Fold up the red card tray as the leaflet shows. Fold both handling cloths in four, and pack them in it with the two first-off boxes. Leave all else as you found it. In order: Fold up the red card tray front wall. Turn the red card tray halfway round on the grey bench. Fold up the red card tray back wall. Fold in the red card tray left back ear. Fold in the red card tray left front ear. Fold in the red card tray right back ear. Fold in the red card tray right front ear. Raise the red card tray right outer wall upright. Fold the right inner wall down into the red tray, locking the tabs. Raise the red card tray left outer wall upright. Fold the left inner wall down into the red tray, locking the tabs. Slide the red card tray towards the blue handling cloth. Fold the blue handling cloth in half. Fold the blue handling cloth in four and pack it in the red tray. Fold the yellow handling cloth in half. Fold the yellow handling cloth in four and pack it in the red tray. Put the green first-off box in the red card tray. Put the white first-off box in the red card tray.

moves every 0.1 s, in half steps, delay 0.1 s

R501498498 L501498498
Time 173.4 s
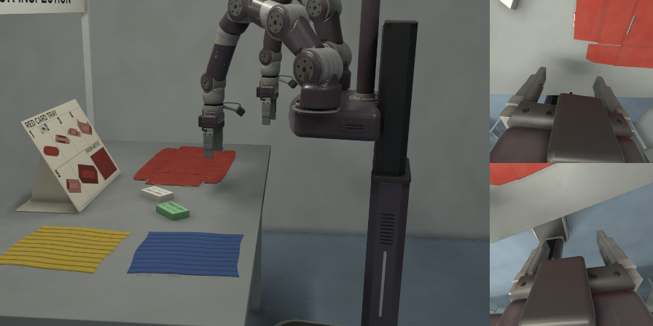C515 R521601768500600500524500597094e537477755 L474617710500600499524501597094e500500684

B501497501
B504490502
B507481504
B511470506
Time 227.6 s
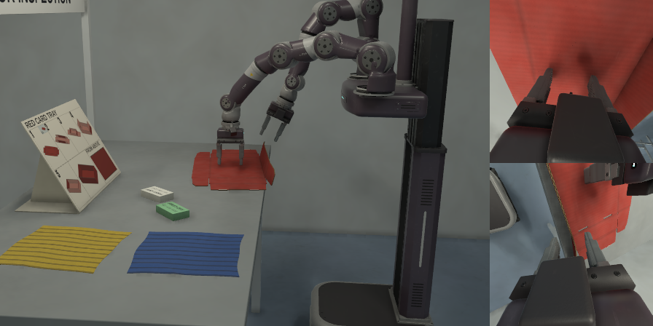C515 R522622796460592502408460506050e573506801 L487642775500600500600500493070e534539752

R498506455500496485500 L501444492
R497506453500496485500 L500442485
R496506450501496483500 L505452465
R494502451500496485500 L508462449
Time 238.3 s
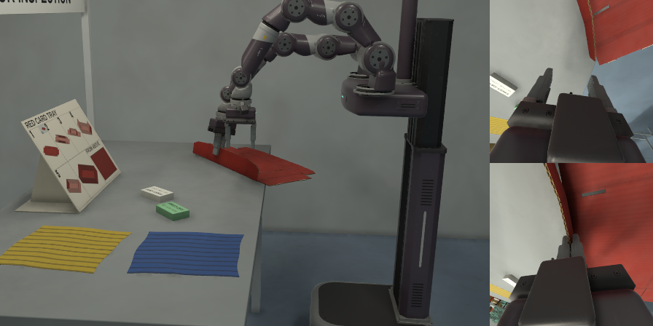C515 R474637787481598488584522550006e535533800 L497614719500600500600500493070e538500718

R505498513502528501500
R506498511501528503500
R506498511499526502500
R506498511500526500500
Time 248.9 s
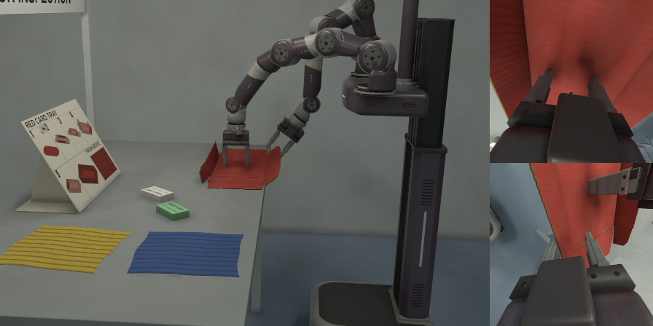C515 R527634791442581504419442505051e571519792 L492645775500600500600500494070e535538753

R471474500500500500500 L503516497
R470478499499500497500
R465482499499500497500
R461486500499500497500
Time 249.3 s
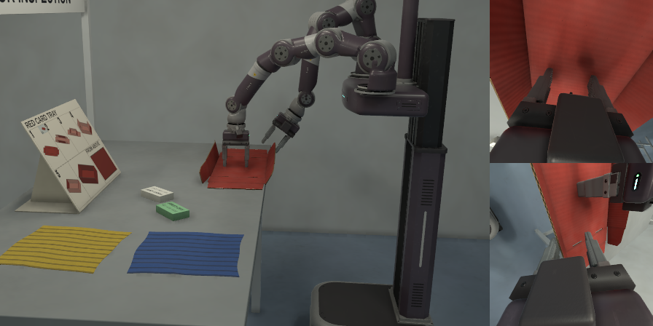C515 R523630791443582504418443505051e570515794 L492645775500600500600500494070e535538753

R460492501499500497500
R460498501499500497500
R461502500499500497500
R462508500499500497500
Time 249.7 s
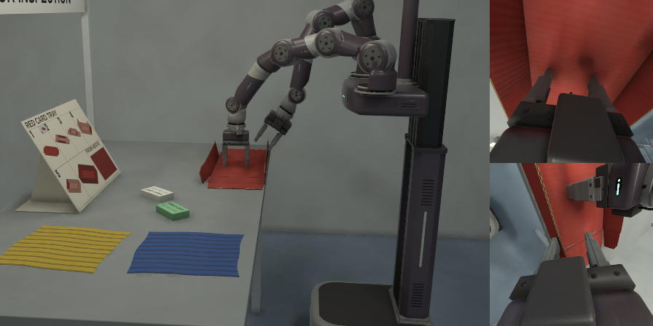C515 R515628792446584504416446506051e567514796 L492645775500600500600500494070e535538753

R464512501
R469514501
R473516501
R478516501
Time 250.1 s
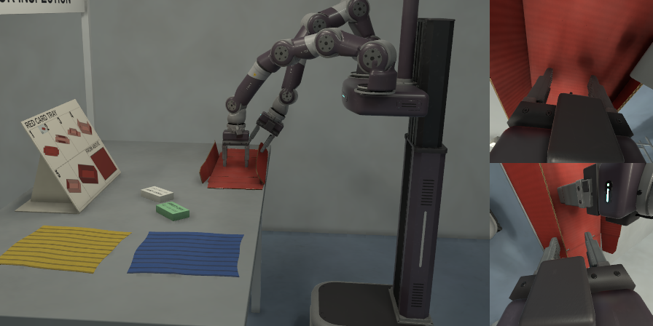C515 R509631792448585503415448506051e563517796 L492645775500600500600500494070e535538753

R482516501
R485512500
R487510499
hold
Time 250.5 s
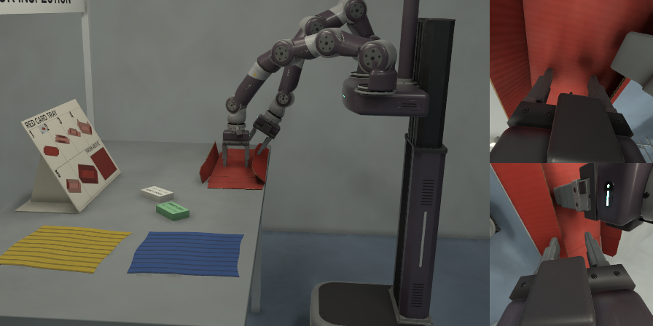C515 R506633792448585503415448506051e561520797 L492645775500600500600500494070e535538752

hold
hold
hold
hold
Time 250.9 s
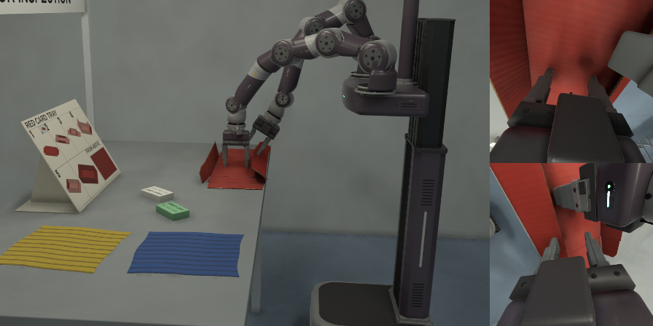C515 R506634792448585503415448506051e561520796 L492645775500600500600500494070e535538752

hold
hold
hold
hold
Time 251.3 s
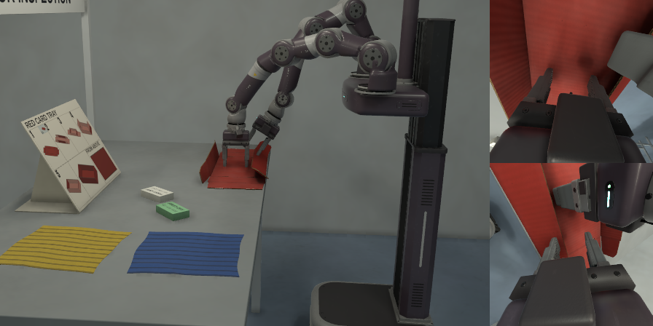C515 R506634792448585503415448506051e561520796 L492645775500600500600500494070e535538752

hold
R489508499
R485510500
R485510500
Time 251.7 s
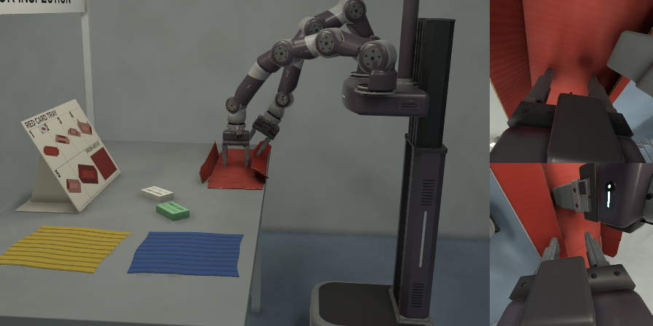C515 R506634792448585503415448506051e560520797 L492645775500600500600500494070e535538752

R485512500501500503500
R485512500
hold
hold
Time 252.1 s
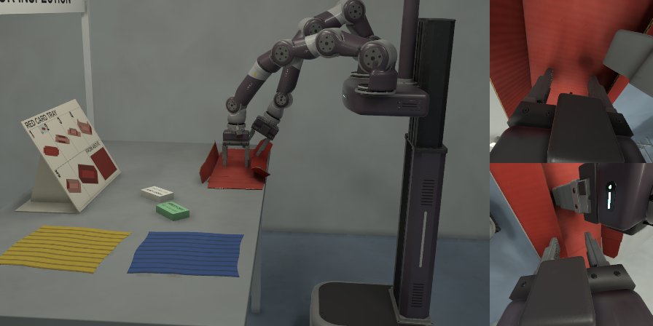C515 R505635792449586504414449506051e560521796 L492645775500600500600500494070e535538752

hold
hold
hold
hold
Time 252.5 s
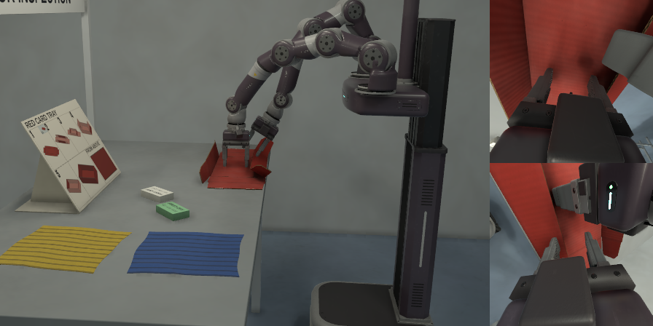C515 R505635792449586504414449506051e559521796 L492645775500600500600500494070e535538752

hold
hold
hold
hold
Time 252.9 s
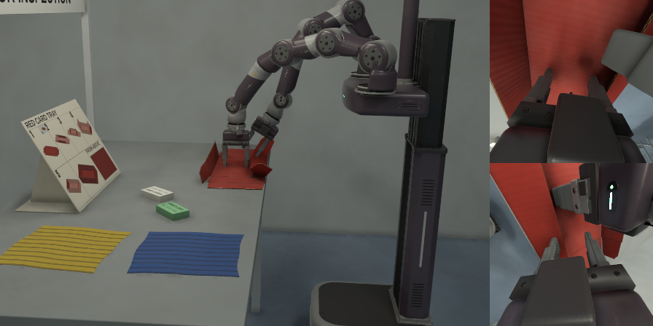C515 R505635792449586504414449506051e559521796 L492645775500600500600500494070e535538752

hold
hold
hold
hold
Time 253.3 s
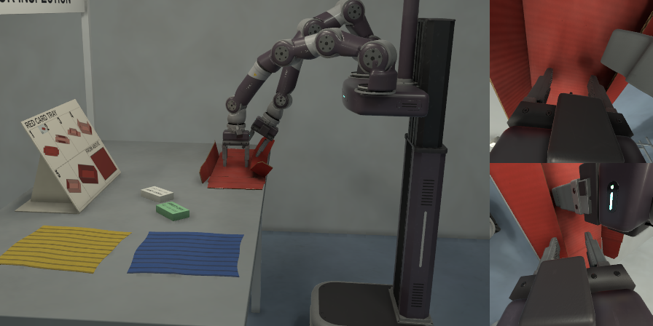C515 R505635792449586504414448506051e559522796 L492645775500600500600500494070e535538752

hold
hold
hold
hold
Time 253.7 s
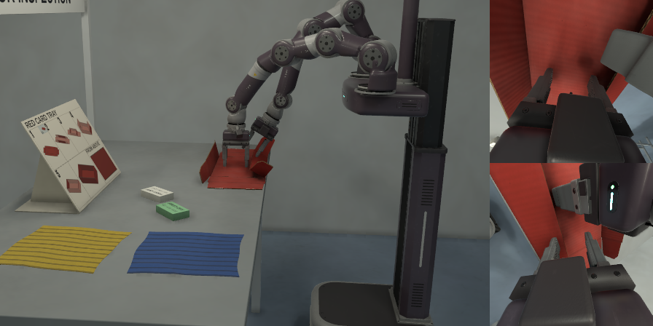C515 R505635792449586504415448506051e559522796 L492645775500600500600500494070e535538752

hold
R501488498
R514472498
R527468499499500502500
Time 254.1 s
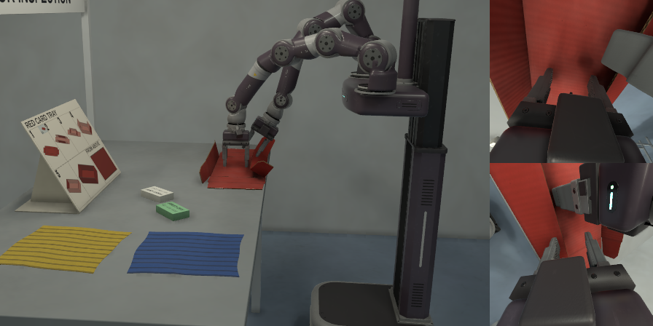C515 R505634792448586504415448506051e560521796 L492645775500600500600500494070e535538752

R539474500499500497500
R547482504501500494500
R550490510500500491500
R554492516500500487500
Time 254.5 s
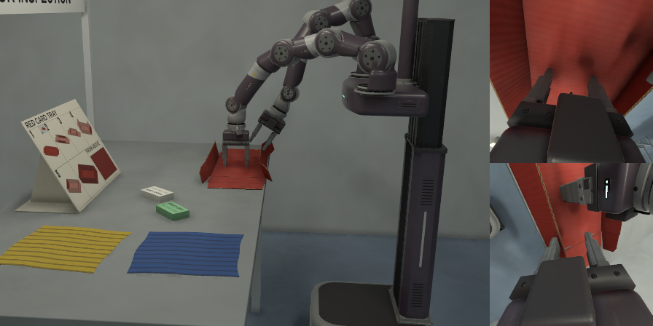C515 R513628793449586503414449506050e565514797 L492645775500600500600500494070e535538753

R552488521499500482500
R542484532499500482500
R531482538500500485500e519476531
R517488525500500491500e515486520
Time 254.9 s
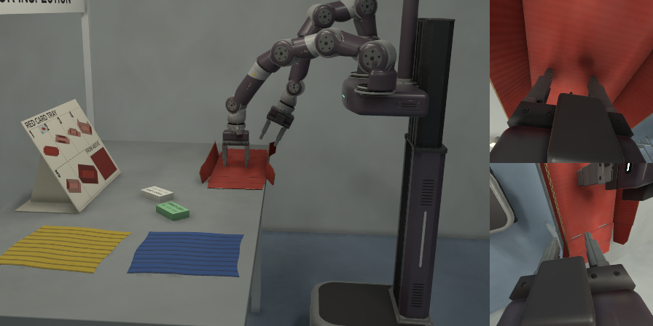C515 R523626797459591503409459506050e569508800 L492645775500600500600500494070e535538753

R507496510
hold
hold
R506500505501500492460 L503512497
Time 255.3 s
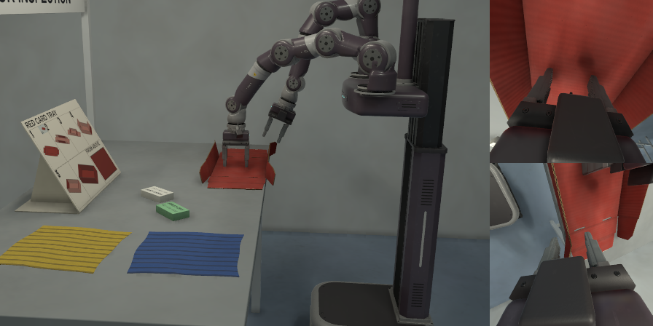C515 R525624801462593502408462506050e571506803 L492645775500600500600500494070e535538753

R515500511502500486460 L502508496
R519500515501500483464 L502506496
R524500515501502483500 L503506497
R527500517503502479500 L508506497
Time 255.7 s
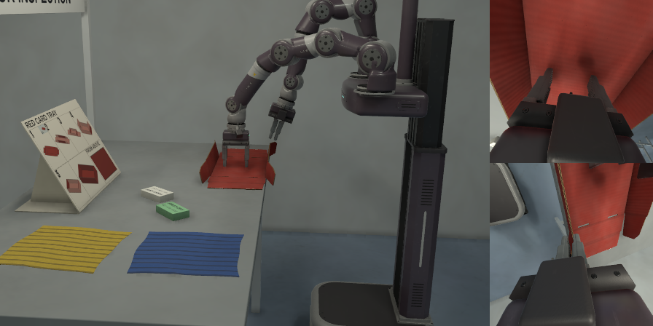C515 R528624803470595503405470506000e567504804 L492645775500600500600500494070e535537753

R528500520504500477500 L515506496
R528500520504500477500 L520506496
R529498522504502477500 L521508497
R528500521501502478500 L521508497
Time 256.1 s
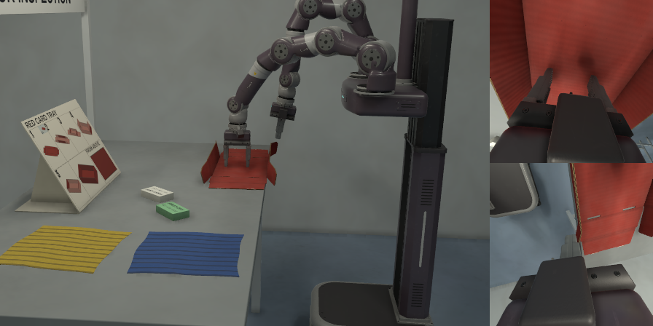C515 R533624807486599505401485506000e556499805 L494645774500600500600500494070e535536753

R526500521500500480500 L520508496
R529506524496500485500 L520508496
R533512528492500490500 L520508496
R534514531488500492500 L524508496
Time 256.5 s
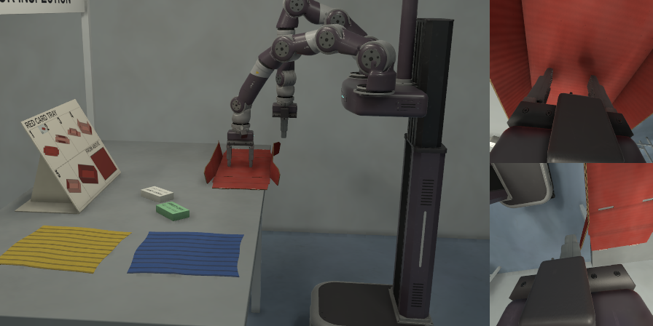C515 R539625812501600505400500507000e546498810 L496645774500600500600500493070e536534753

R536516532485500493500 L524508496
R531520528484500497500 L521508497
R526526521485500500500 L521508497
R520532514485502504500 L522508495
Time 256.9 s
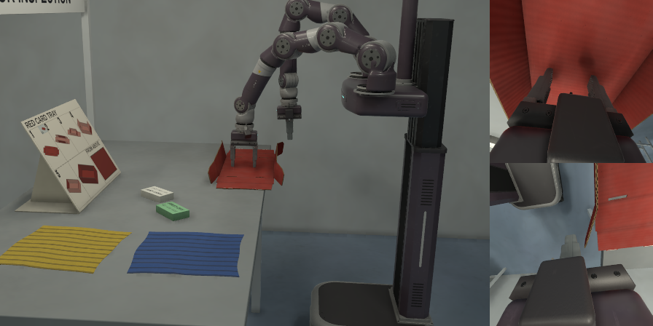C515 R546629819505600494400506506000e550502821 L500645774500600500600500493070e537532754

R515534507486502507500 L522508495
R512534503488500508500 L522508495
R512530503488500508500 L522508495
R508520501490502507500 L518508495
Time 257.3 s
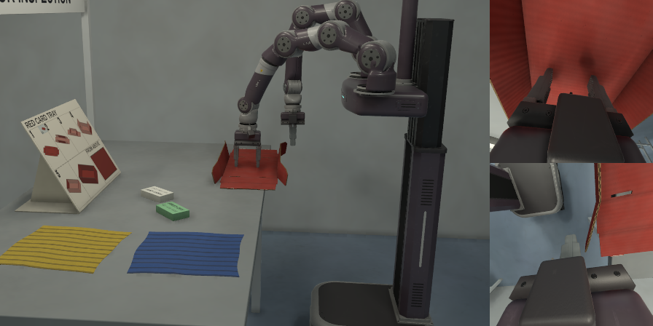C515 R549636821501599483400502506000e558511828 L503645774500600500600500493070e538530754

R504508500
hold
hold
hold
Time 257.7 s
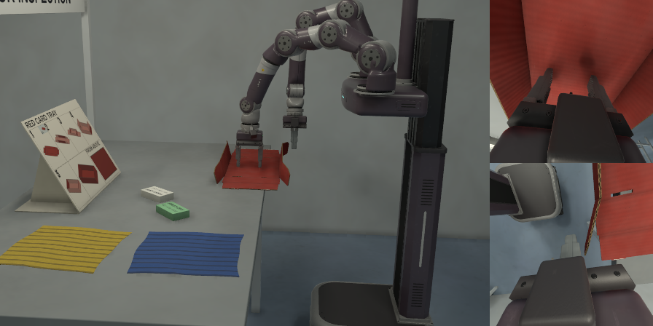C515 R550639822498598479400500507000e562514830 L505645774500600500600500493070e538530755

hold
hold
R503498497
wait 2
R498500499
R487508505
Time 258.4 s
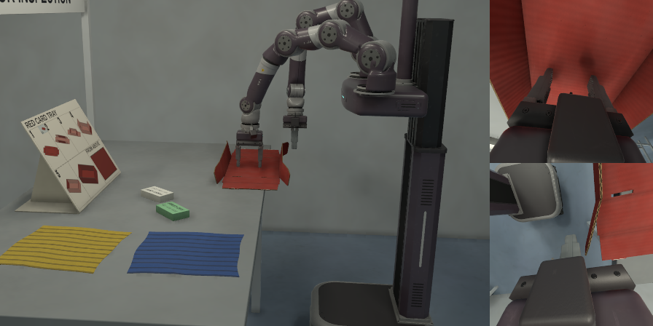C515 R550639822498598479400500507000e562514830 L505645774500600500600500493070e538530755

R474514510500498500500
R461512513
R455504512
R448498509
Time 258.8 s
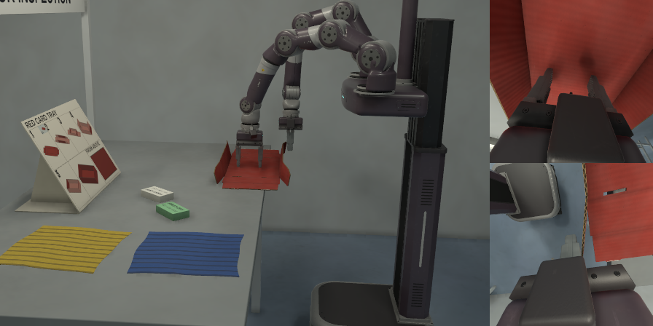C515 R545641824499598479400500506000e557517832 L505645774500600500600500493070e538530755

R444498503
R442498493
R442498482
R445498471
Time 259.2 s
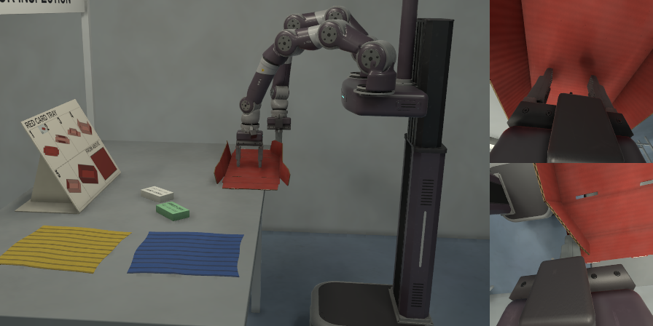C515 R533642824499598479400500506000e549518832 L505645774500600500600500493070e538530755

R451498458
R460498449
R471498443
R485498441
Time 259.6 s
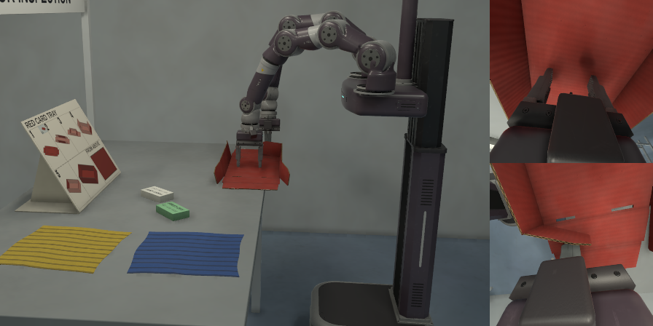C515 R522642816499598479400500506000e544519824 L505645774500600500600500493070e538530755

R496498441
R506498448
R512498455
R516498465500500500500
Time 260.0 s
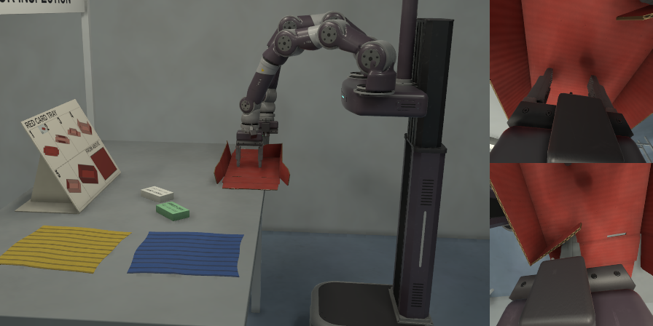C515 R521642804499598480400500506000e543519815 L505645774500600500600500493070e538530755

R517498473
R509498484
hold
hold
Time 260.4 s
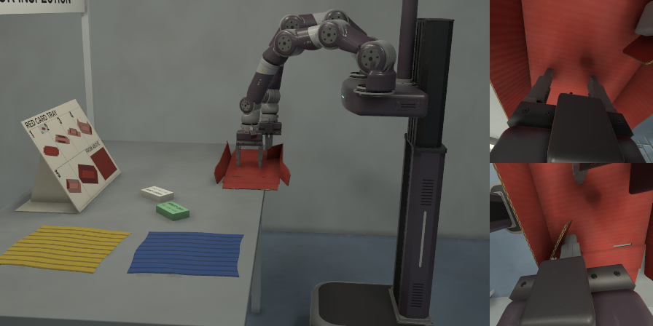C515 R523641799499598480400500506000e544518811 L505645774500600500600500493070e538530755

hold
R494496517
R486494535
R486494546
R485490552499500502500
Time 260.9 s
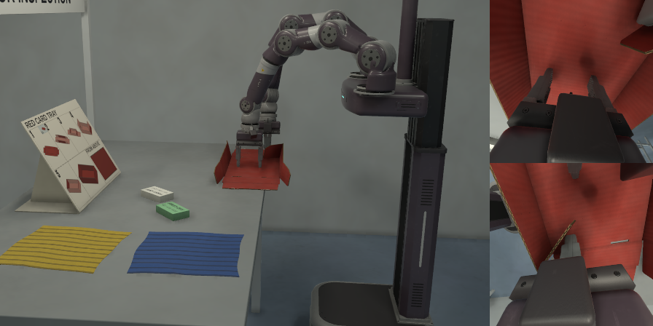C515 R522641802499598479400500506000e543518814 L505645774500600500600500493070e538530755

R492482556500502504500
R495476559502502505500
R487474553502500505500
R469472545502500505500
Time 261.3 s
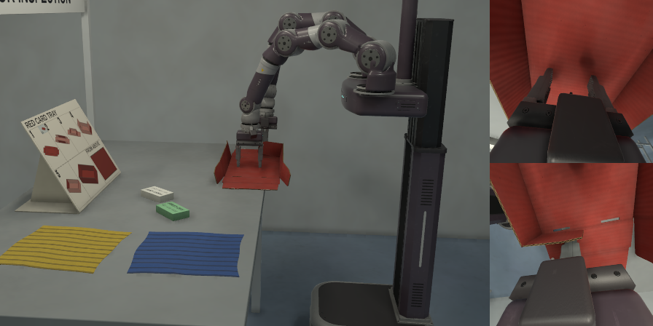C515 R519638814496598479400498507000e544515823 L505645774500600500600500493070e538530755

R449468534503502508500
R438466525503502508500
R431466521503502508500
R429468520504502511500
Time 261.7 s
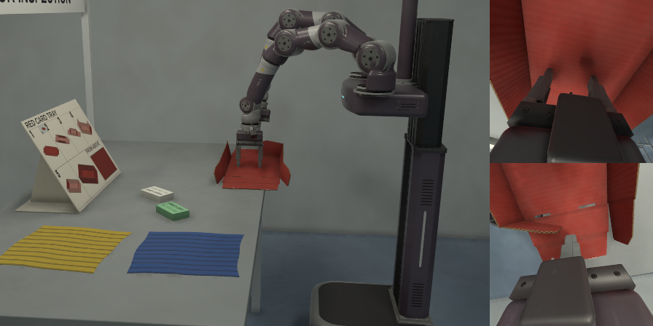C515 R509631822491598480401493508000e544512827 L505645774500600500600500493070e538530755

R425478514504502511500
R422488508503502508500
R423496505503502508500
R426500504502502510500
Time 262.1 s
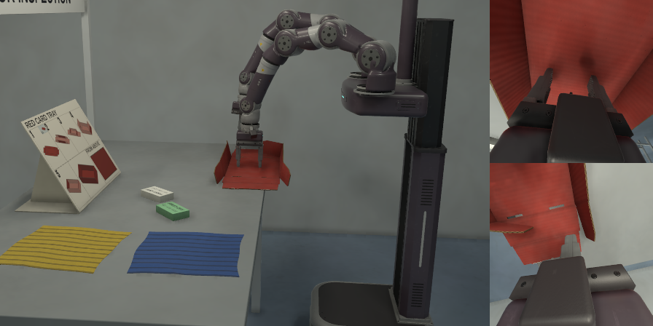C515 R493627826485597483401487509000e542514827 L505645774500600500600500493070e538530755

R433512502502502510500
R445524501
R461538498502500505500
R476546496
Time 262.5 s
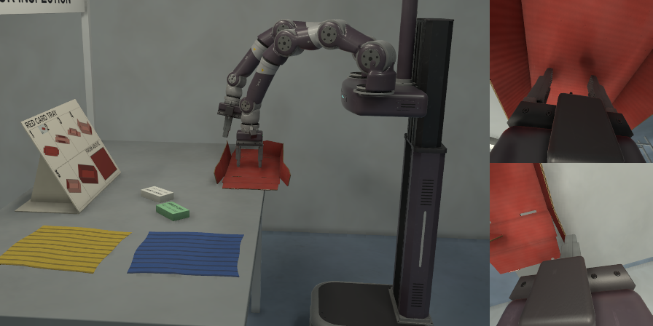C515 R479629827480597484402482510000e538524826 L505645774500600500600500493070e538529755

R488548497
R496546498
R503528499
hold
